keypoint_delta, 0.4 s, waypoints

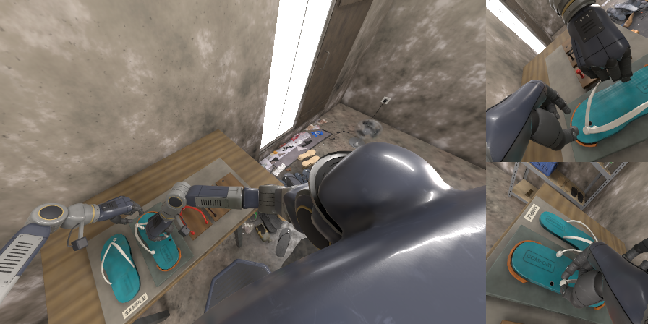R -300 680 157, -4 100 -2, -85 -4 -52, 0, tips 9 36 123, 16 58 125, 7 45 62, -10 43 56, -22 42 51. L -421 637 215, 4 100 3, -73 5 -69, 12, tips 15 -27 124, 15 -66 125, 6 -43 74, -10 -40 66, -21 -39 60. Base. Camera 1576, 0 79 61, 100 0 0

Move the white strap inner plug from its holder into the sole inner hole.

R507507492t502506499i501494498m500500501r500500500l501499501 L500500500503500503497500497t500500500i500500500m500500500r500500500l500500500 B500500500
